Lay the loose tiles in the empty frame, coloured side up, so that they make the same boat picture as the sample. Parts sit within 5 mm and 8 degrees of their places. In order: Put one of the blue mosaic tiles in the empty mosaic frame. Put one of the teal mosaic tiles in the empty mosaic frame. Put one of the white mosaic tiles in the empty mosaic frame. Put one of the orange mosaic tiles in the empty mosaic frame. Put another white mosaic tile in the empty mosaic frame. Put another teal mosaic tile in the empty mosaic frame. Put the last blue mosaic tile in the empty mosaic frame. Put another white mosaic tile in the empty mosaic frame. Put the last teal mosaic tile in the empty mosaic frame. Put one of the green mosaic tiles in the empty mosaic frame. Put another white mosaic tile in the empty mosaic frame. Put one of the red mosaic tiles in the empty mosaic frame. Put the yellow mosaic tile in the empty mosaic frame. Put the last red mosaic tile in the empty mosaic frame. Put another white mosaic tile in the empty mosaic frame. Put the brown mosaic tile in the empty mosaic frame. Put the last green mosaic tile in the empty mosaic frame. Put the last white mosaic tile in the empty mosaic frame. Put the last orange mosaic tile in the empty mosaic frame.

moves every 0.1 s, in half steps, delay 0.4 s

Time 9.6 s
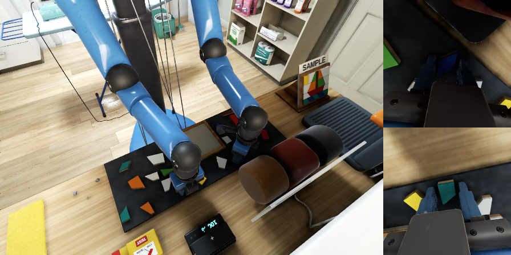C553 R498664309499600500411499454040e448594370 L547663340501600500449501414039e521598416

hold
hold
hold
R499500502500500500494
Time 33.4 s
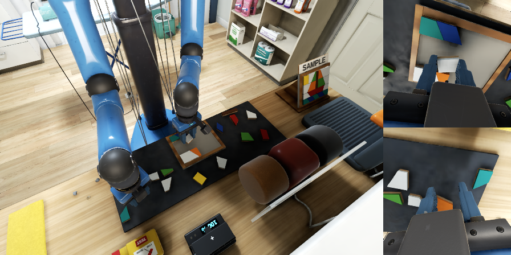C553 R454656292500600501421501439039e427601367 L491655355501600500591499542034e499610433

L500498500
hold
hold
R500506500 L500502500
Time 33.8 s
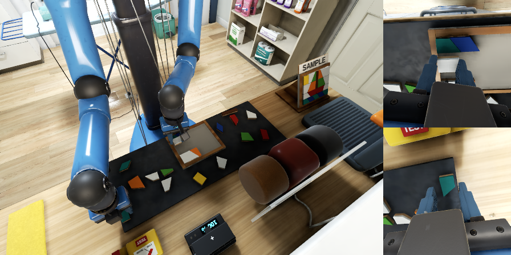C553 R448657287501600500412501452039e425599363 L487656355500600500596500527034e497610433

R500512500499498502500 L502506501
R500518500 L502510501
R502520501 L499512502
R499518502 L499512502
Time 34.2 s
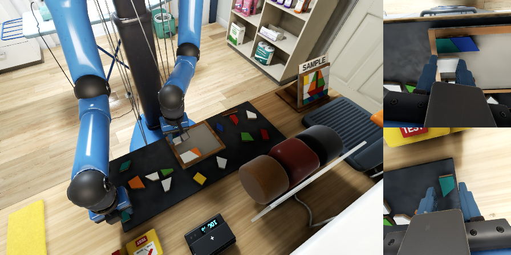C553 R448658287501600500412501452039e425599363 L487656354500600500596500527034e497610433

R500514500 L499510502
R500508500 L496506502
R500502500 L496502502
R500500500
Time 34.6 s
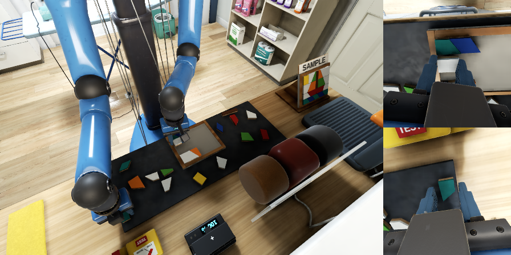C553 R448662287500600500413500451039e425599363 L487659355500600500596500528034e497610433

R500500500500500500481 L499500502499500502514
L499500502499500502507
hold
hold
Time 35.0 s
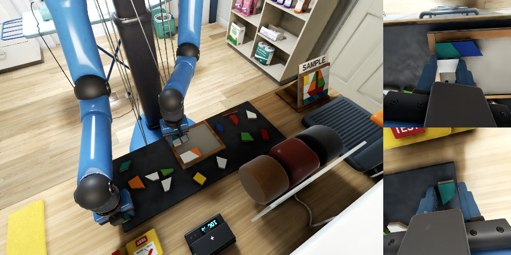C553 R448664287500600500413500451039e425598363 L486660355500600500596500528034e497610434

hold
hold
hold
hold
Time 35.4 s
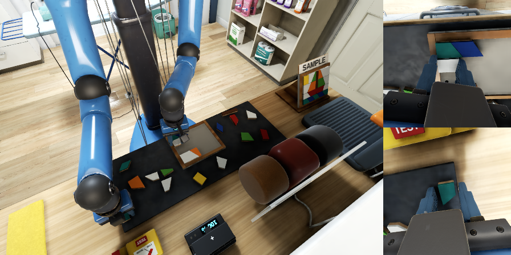C553 R448664287500600500413500451028e425598363 L486660355500600499596500527041e497611434

R499484502 L500488500
R502468504500498500500 L502476501
R512462518500492500500 L512470508500498500500
R526464538500482500500 L525474513500494500500
R546472565500468500500 L543486523500488500500
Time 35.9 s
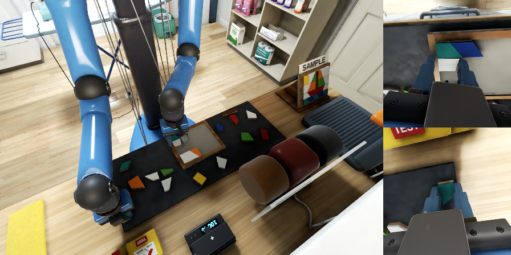C553 R448663287500600500413500451026e425599363 L486659355500600499596500528041e497611434

R564482589502456501500 L561494530500484500500
R573492602502450501500 L570500536500482500500
R575496608503446499500 L573500538503482499500
R575500608503446499500 L573500538503480499500
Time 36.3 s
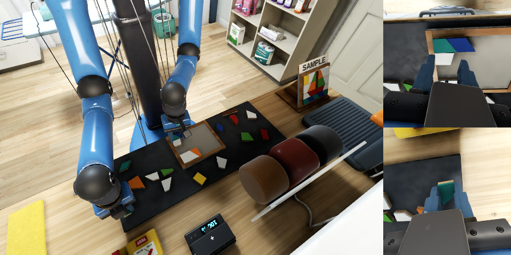C553 R452655292500600499418500442026e426603370 L490654357500600499595501531041e499612436

R575502608501446498500 L573500535500480500500
R577502609500446500500 L573500538500480500500
R577500609500446500500 L573500538501482498500
R577500609503446499500 L574500536501482498500
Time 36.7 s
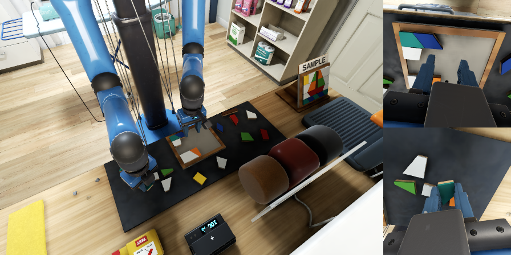C553 R469653315500600500446500416026e429610384 L506654365499600500590500544041e504614443

R578500608503446499500 L573500538501480498500
R578502608501446498500 L573500538501480498500
R577506606501446498500 L572500537500480500500
R574508603502448501500 L568500534498482499500
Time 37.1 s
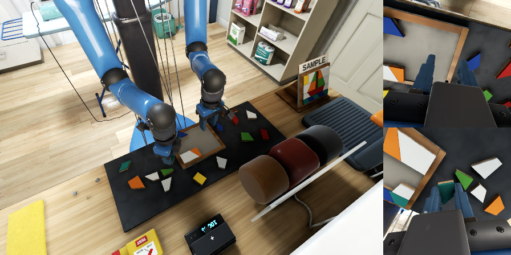C553 R486654339500600499485499401026e431613396 L522654373499600500582501557041e507616449

R569508597502452501500 L565502532501484498500
R552508574501462498500 L550502525501488498500
R535508546501476498500 L532500513501492498500
R518504524501488498500 L515500507
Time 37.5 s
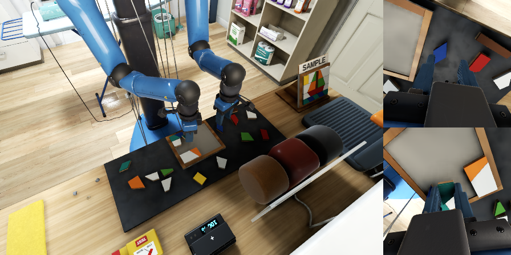C553 R503654362500600500526500403026e436613402 L538654381499600500573501569041e510616453

L503500502500498500500
hold
hold
R500504500
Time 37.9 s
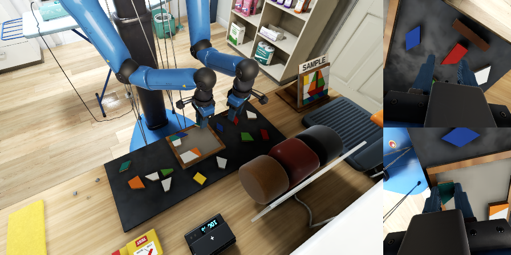C553 R513656377500600500549500413026e440612405 L548654386500600500567500574041e511616453

R501510498
R501514498
R500514500
R499514502
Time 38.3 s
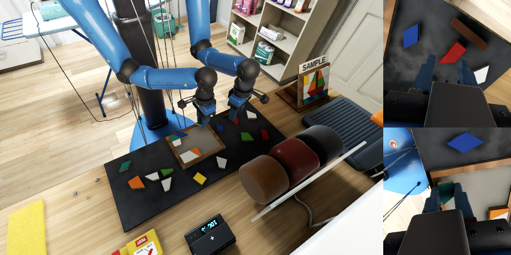C553 R513656377500600500550500413026e440612405 L548654386500600500566500575041e511616454

R499512502
R501508503
R501502503500500500515
R501500503500500500506
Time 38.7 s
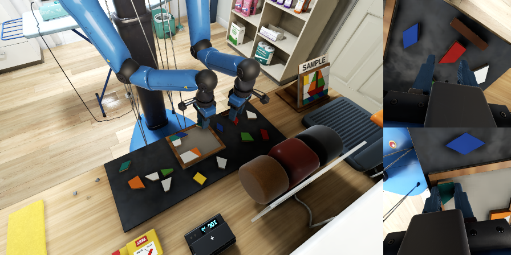C553 R513660377500600500550500413026e439612405 L548654386500600500566500575041e511616454

hold
hold
hold
hold
